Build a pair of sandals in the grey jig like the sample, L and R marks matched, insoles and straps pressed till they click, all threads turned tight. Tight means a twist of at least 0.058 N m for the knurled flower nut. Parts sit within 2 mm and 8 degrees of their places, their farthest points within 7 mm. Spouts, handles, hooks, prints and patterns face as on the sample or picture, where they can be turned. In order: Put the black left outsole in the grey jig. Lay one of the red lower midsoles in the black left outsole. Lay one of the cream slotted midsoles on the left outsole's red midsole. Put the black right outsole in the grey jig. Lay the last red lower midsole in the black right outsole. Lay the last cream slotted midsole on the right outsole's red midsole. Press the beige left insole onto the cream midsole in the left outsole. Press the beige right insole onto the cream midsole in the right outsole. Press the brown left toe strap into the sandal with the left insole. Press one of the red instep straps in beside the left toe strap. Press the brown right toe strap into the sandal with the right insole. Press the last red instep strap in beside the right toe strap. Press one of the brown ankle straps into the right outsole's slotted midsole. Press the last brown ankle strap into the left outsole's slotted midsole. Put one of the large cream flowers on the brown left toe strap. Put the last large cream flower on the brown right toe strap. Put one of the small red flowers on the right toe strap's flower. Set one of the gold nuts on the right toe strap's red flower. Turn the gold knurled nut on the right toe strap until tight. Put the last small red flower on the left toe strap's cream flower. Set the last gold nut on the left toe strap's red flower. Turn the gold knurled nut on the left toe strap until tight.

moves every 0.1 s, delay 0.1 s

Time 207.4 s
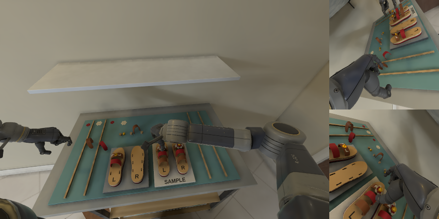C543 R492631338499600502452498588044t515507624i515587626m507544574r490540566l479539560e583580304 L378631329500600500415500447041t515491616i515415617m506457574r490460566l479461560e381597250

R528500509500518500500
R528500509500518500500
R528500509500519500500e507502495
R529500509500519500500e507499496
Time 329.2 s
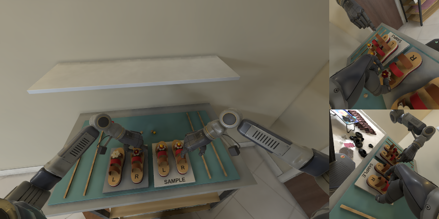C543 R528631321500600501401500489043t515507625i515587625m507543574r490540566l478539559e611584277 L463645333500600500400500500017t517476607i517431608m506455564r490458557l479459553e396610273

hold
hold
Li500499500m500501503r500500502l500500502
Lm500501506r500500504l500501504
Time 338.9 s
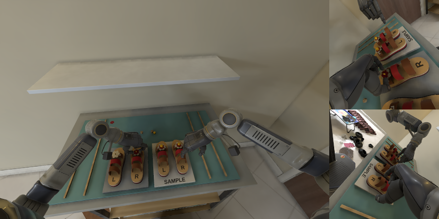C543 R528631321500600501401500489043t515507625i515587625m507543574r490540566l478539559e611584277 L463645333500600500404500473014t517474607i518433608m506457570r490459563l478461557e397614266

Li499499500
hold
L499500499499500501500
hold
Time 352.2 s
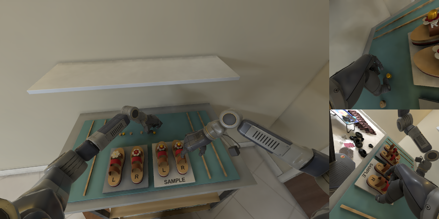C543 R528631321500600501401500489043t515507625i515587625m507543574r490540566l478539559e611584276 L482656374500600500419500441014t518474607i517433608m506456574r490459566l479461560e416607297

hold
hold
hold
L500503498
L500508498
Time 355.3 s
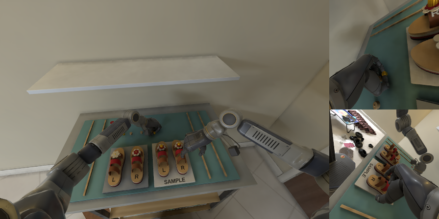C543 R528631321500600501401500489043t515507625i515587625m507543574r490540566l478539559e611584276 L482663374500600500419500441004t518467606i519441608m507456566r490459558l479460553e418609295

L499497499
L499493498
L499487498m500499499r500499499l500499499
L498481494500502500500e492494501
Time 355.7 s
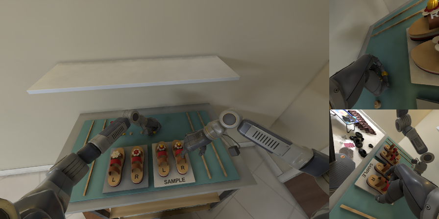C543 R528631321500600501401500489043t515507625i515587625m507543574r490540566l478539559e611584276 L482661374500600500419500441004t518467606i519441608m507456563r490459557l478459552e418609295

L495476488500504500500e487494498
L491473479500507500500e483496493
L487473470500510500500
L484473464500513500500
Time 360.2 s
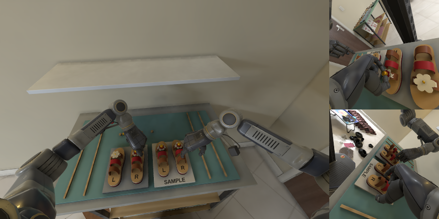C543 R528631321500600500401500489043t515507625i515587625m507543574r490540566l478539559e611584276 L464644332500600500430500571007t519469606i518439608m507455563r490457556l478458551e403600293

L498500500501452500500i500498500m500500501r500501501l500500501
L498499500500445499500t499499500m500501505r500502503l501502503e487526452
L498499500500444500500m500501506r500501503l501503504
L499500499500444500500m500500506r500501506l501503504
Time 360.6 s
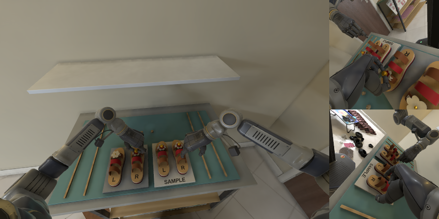C543 R528631321500600501401500489043t515507625i515587625m507543574r490540566l478539559e611584276 L464644333500600500401500517009t519470606i518437608m507456564r490458558l478459552e398608278

L499500499500444500500i499500500m500500506l500501505
L499499498500445500500m500500505
L499499498501447500500t499496500i500504500r500501504l500499503
L499498499501459500500t500495500i501505500
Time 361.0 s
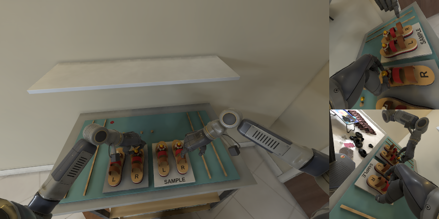C543 R528631321500600500401500489043t515507625i515587625m507543574r490540566l478539559e611584277 L463644333500600499421499438008t518469606i518437608m507456573r490459563l478461558e402620258

L499499499500475500500t500497500i501505500r500500502
L500501500500496501500t500500499i500501499e500499502
L500501500500514501500t500497497i500503497m500500498r500499498l501500498
L500501499499534501500t501494496i501505496m500500497r500500497
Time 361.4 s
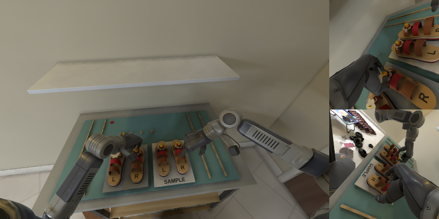C543 R528631321500600501401500489043t515507625i515587625m507543574r490540566l478539559e611584277 L463643333500600501450501413005t517468607i518440609m507456574r490460566l478461560e410626253

L500501499499549500500t501494497m500500497r500500497l501500497
L501500500500555500500t501494498i501506498m500500497r500500497
L501499499500556500500m500500497r500500497l501499498
L501499499500556499500m500500497r500500497l501499498
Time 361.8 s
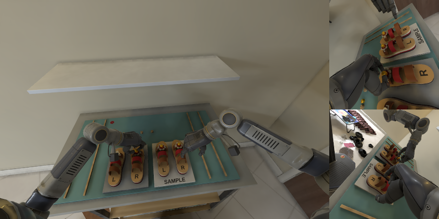C543 R528631321500600501401500489043t515507625i515587625m507543574r490540566l478539559e611584277 L463644333499600500408499460004t518467605i518440607m507456570r490460563l479461557e398615264

L501499499500556499500m500500497r500500497l500500498
L502500498500556500500m500500497l500500498
L502500498500553500500t500496498i501504498e517473549
L501499498500540500500t500499499i500501499m500500501r500500501l501500500
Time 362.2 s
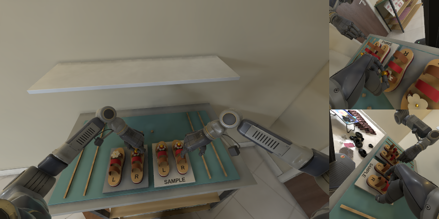C543 R528631321500600501401500489043t515507625i515587625m507543574r490540566l478539559e611584277 L464644333500600500409500541004t518467606i518440608m507456566r490460560l479460554e399604285

L500499498500524500500t500501500i500499500m500500502l501500501
L500499498500505500500t500502500i500498500
L499500499500486500500t500502500l500500501
L499500500500466500500i500499500e486514474
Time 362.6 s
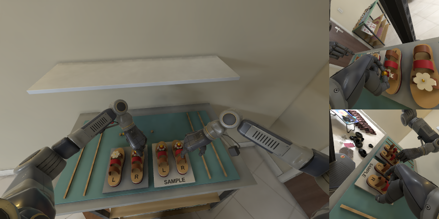C543 R528631321500600501401500489043t515507625i515587625m507543574r490540566l478539559e611584276 L464644332500600500431500572006t518468606i518439608m507456567r490460560l479460554e403598294

L498500500500452500500
L498499499501446500500i500499500m500500502r500500501l500500501
L499499499501444500500r500500502l500500502e492526450
L499499499500444500500m500500502
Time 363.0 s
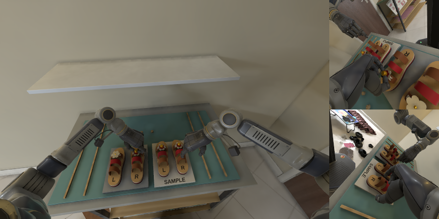C543 R528631321500600500401500489043t515507625i515587625m507543574r490540566l478539559e611584276 L463644333499600500401499517007t518469606i518437608m507456568r490460561l479460555e397607278

L499500499500445500500m500500503r500500502l500500502
L499500499500445500500m500500503r500500502
L499499499500447500500t499496500i500504500m500500504r500500503l501501503
L499498499501459500500t499495500i500505500
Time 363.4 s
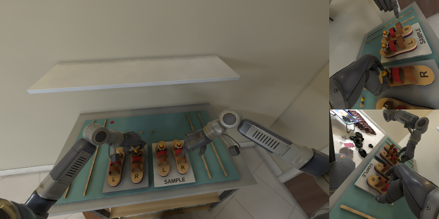C543 R528631321500600500401500489043t515507625i515587625m507543574r490540566l478539559e611584277 L463644333500600500421499439008t518469606i518437608m507456571r490460564l478460557e400618259

L499499499501475500500i500505500
L499500499500495501500t500500499i500501499
L500501499499514501500t502497497i501503497m500500498r500500498l500500498
L500502500499534501500t502495497i501505496m500500497r500500497
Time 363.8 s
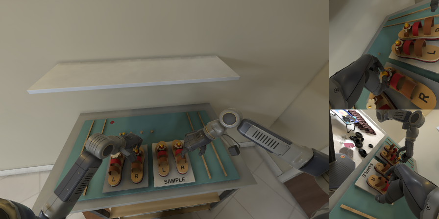C543 R528631321500600501401500489043t515507625i515587625m507543574r490540566l478539559e611584277 L463643333500600501450501413004t517467607i518440609m507456574r490460566l479461560e407625253

L501501499499548500500m500500497r500500497l501500497
L501500499500554500500t500494498i501506498m500500497r500500497
L501499499500556499500m500500497r500500497l501499497
L501499499500556499500t500495498m500500497r500500497
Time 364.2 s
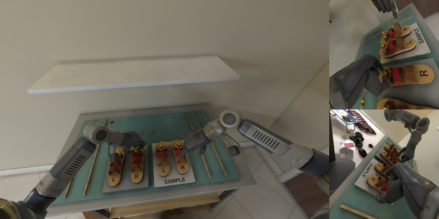C543 R528631321500600501401500489043t515507625i515587625m507543574r490540566l478539559e611584277 L463644333499600500409499459004t518466605i518440607m507456570r490460562l479461557e397614265

L501500499500556499500m500500497r500500497l500500498
L501500498500556500500m500500497r500499497l500500498
L501500498500554500500t501496499i501505498r500500498e517473549
L501499498500541500500t500499499i500502499m500500501r500500501l500500501
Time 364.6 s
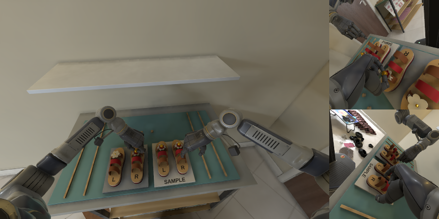C543 R528631321500600501401500489043t515507625i515587625m507543574r490540566l478539559e611584277 L464644333500600500409500541003t518466606i518440608m507456566r491460559l479460554e398603285

L500499498500526500500t500501500i500499500m500500502
L500500498500512500500t500502500i500498500
Li500498500
hold
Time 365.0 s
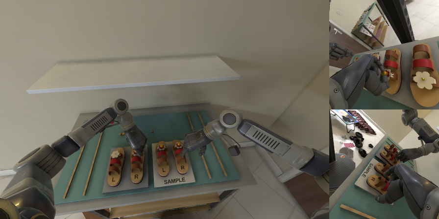C543 R528630321500600501401500489043t515507625i515587625m507543574r490540566l478539559e611584276 L464643332500600500435500576005t518468606i518439608m507456567r491460560l479460554e403597296

hold
L500500499500492500500
L500499500500481500500
L499499500501466500500e484513473
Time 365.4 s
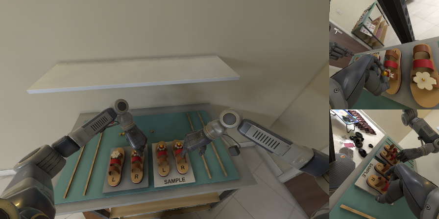C543 R528630321500600501401500489043t515507625i515587625m507543574r490540566l478539559e611584276 L464643332500600500431500573007t518469606i518437608m507456567r491460560l479460554e402597295

L498500499501452500500
L498500499500446500500
L498499499500445500500e491524451
L498499499500444500500m500500502r500500502l500500502
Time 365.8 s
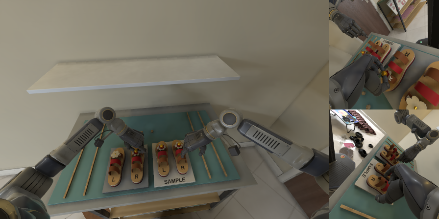C543 R528630321500600501401500489043t515507625i515587625m507543574r490540566l478539559e611584276 L464644333499600500401500517007t518469606i518437608m507456567r491460560l479460554e396606279

L499500499500444500500m500500504r500500503
L500500499500445500500
L499499499501447500500t499496500i500504500m499500505r499500504l500501504
L499498499501459500500t500495500i501505500
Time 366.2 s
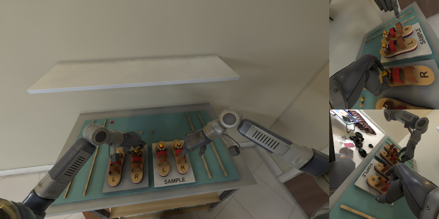C543 R528631321500600501401500489043t515507625i515587625m507543574r490540566l478539559e611584277 L463644333500600499421499439007t518469606i518437608m507456571r491460562l479460556e398617260

L499499499500475500500t500501500i501505500
L499500499500495501500t501499499i500501498l501500500
L500501499500514501500t501496498i500503497m500500498r500499498l501499498
L500502499499534501500t501493497i500505497m500500497r500500497
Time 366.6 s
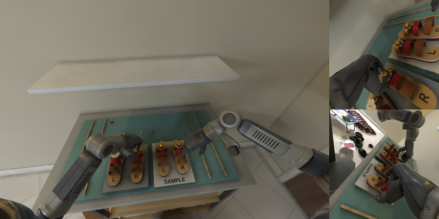C543 R528631321500600500401500489043t515507625i515587625m507543574r490540566l478539559e611584277 L463643333500600501450501413005t517468606i518440608m506456574r490460566l478461560e405623254

L500501499499549500500i501505498m500500497l501500497
L501500500500555500500i501506498m500500497r500500497l501500497
L501499499500556500500m500500497r500500497
L501499499500556499500m500500497r500500497l500500498
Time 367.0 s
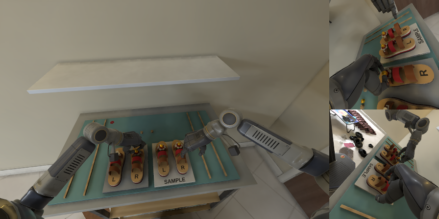C543 R528631321500600501401500489043t515507625i515587625m507543574r490540566l478539559e611584277 L463644333499600500408499460003t518466605i518440608m506456571r490460562l479461556e395612265

L502500498499556499500i501506497m500500497r500499497l500500498
L502500498500556500500
L501499498500553500500t500496499i501505498m500500498r500500498l500500499e519474548
L501499498500540500500t500499500i500501500m500500501r500501500
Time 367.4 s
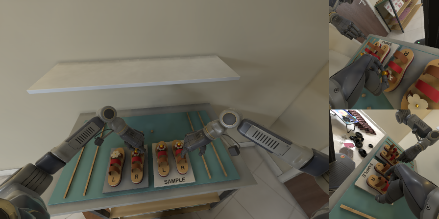C543 R528631321500600501401500489043t515507625i515587625m507543574r490540566l478539559e611584276 L464644333499600500409500541003t518466606i518440608m506456567r490459559l479461554e397601286

L500499498500524500500t500501500i500499500r500501501l500500501
L500500498500505500500t500502500i500498500
L499500499500486500500i500498500r500500501
L499500500501466500500e484513473
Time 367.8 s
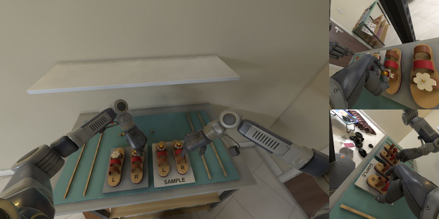C543 R528631321500600501401500489043t515507625i515587625m507543574r490540566l478539559e611584276 L464644332499600499431500572005t517468606i518439608m506456568r490460559l478461554e402596295

L499500500501452500500
L498500499500445500500e483523452
L498499499500444500500
L498499499501444500500
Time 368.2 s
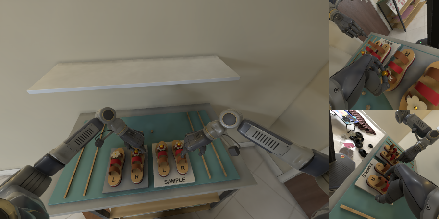C543 R528631321500600501401500489043t515507625i515587625m507543574r490540566l478539559e611584276 L463644333499600500401499517007t517468606i518437608m506456568r490460560l478461554e395604279

L499500499501445500500m500500502r500500502l501500501
L500499499500445500500m500500503l501500502
L499499499500447500500t500496500i500505499m500500506r500499506l500500505
L499499499501459500500t500495500
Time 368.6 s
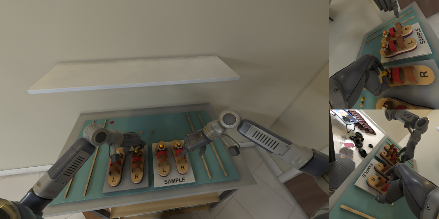C543 R528631321500600501401500489043t515507625i515587625m507543574r490540566l478539559e611584277 L463644333499600500421499439007t517468606i518437608m506456570r490460561l479461555e397616260

L499499499501475500500t500501500i500503500m500500503l500500503e515513492
L500500499500495500500t501499499i501501499l501500500
L500501499499514501500t501496497i501504497m500500497r500500497l501500498
L500502499499534501500t501493497i501505497
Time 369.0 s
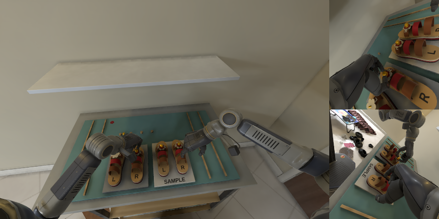C543 R528631321500600501401500489043t515507625i515587625m507543574r490540566l478539559e611584277 L463643333501600501450501413005t517468607i518440608m506457574r490459566l479461560e403621255

L501501499499548500500m500500497l501500497
L501500499500554500500i501505498m500500497r500500497
L501499499500556500500m500500497l500500498
L502499499500556499500i501506498m500500497r500500497l500500498
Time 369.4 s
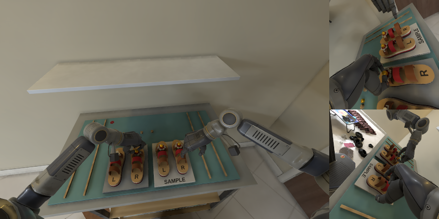C543 R528631321500600501401500489043t515507625i515587625m507543574r490540566l478539559e611584277 L463644333499600500409499459003t517466605i518440607m506456570r490460562l479461556e393610266

L502499499500556499500m500500497r500500497l500500498
L502499498500556499500
L501499497500554500500t501496499i501504498m500500498l500500499e521476548
L501500498500541500500t500499499i500501499m500500501r500500501
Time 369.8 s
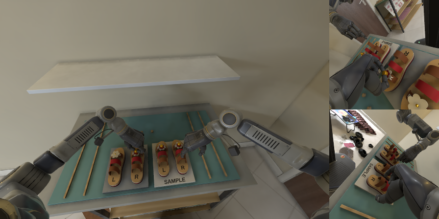C543 R528631321500600501401500489043t515507625i515587625m507543574r490540566l478539559e611584276 L464644333500600500409500541003t517466606i518440608m506456566r491460559l479461554e396600286

L500500498500524500500t500501500i500499500l500500501
L499499498500504500500t500502500i500498500
L499499499500486500500t500502500
L499500500501466500500e484512474
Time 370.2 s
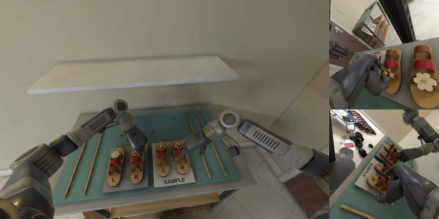C543 R528631321500600501401500489043t515507625i515587625m507543574r490540566l478539559e611584276 L464643332500600500431500572005t517467606i518438608m506456567r491460560l479461554e401595295

L498500500501452500500
L498500499500446500500i500499500m500500501r500500501l500500501e481522452
L499499499500444500500
L499499499500444500500
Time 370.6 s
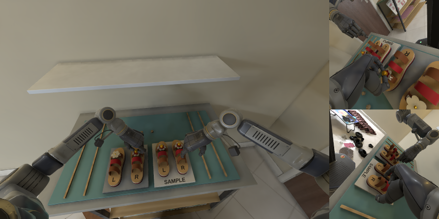C543 R528631321500600501401500489043t515507625i515587625m507543574r490540566l478539559e611584276 L463644333499600500402499517007t517468606i519437608m506456567r491460560l479461555e394603280

L499500499501444500500i499500500m500500503r500500502l500500502
L499500499501444500500m500500504
L499499499500447500500t500496501i500504500m500500506r499500505l501500504
L499498499500460500500i501505500m500500504
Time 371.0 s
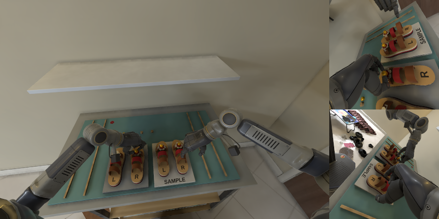C543 R528631321500600500401500489043t515507625i515587625m507543574r490540566l478539559e611584277 L463644333499600500421500438007t517468606i518437608m506456570r491460562l478461557e395614260

L500499499500474500500t500501500i501505500
L500501499500487500500t501500499i500501499
Lt501496497i500502497m500500498r500500498l500500498
Lt501492497i500504497m500500497r500500497
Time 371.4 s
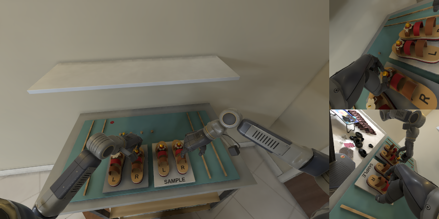C543 R528631321500600500401500489043t515507625i515587625m507543574r490540566l478539559e611584277 L463643333501600500455501411005t517469607i518441608m506457574r490460566l479461560e402621255

L499500499500500501500t501494497m500500497r500500497l501500497
Lt501494498i501505498m500500497r500500497
Lm500500497r500500497l501500497
L500499499500501500500t501498499i501502499m500500497r500500497
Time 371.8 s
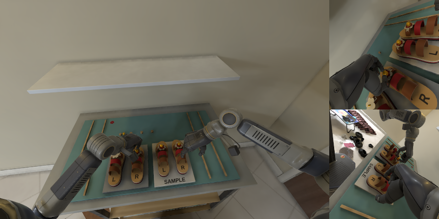C543 R528631321500600501401500489043t515507625i515587625m507543574r490540566l478539559e611584277 L463644333500600500455500411003t517466606i518441607m506456571r490460563l479461557e402621255

L500500499500508500500i500502500m500500497r500500497l500500498
L500500499500518500500m500500497r500499498l500499498
L501500499499534500500t500498499l500499499
L502501499499549500500r500498500
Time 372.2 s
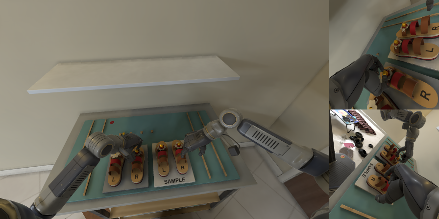C543 R528631321500600501401500489043t515507625i515587625m507543574r490540566l478539559e611584277 L462644333500600500444500417003t518466606i518440608m506456567r490460559l479460554e399618256

L502500499500555500500i501503498
L502499499500555499500t501497499i501504498m500499500r500499499
L502499498500556499500m500499499l500499499
L502498498500556499500t501496499i501505498m500499498r500499498
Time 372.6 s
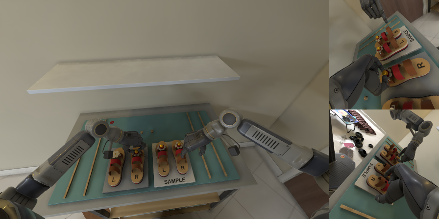C543 R528631321500600500401500489043t515507625i515587625m507543574r490540566l478539559e611584276 L463644333499600499402499479003t518466606i518440608m506456566r490458559l479460554e391606271

L502499497500556499500t500495498l500499498e517476551
L502499497500554499500t500496498l500500499
L501499497500541500500t500499499i500501499m500500501
L501499498500524500500t501501500i500499500r500501501l500500501
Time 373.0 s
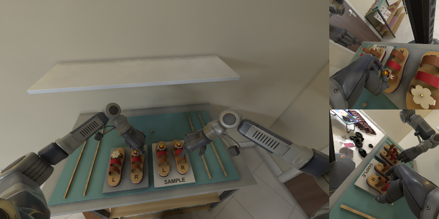C543 R528631321500600500401500489043t515507625i515587625m507543574r490540566l478539559e611584276 L464644332500600500419500558003t517466606i519440608m506455564r490457557l478458552e398596291

L499500498500504500500t501502500i500497500
L499500499501486500500t500502500i500498500e492503490
L498500499501466500500
L498500500500452500500e478518460
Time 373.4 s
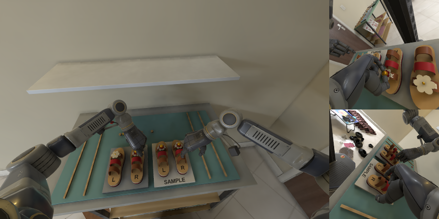C543 R528631321500600501401500489043t515507625i515587625m507543574r490540566l478539559e611584276 L464644332500600500426500567007t518468606i518438608m506455565r490458558l478459553e399595294

L498499500500445500500m500501503r500500502l501501502
L499499500501444500500m500501504r500500503l501502503
L499499499501444500500m500501504r500500502
L499499498500445500500m500500502r500501502e499520458
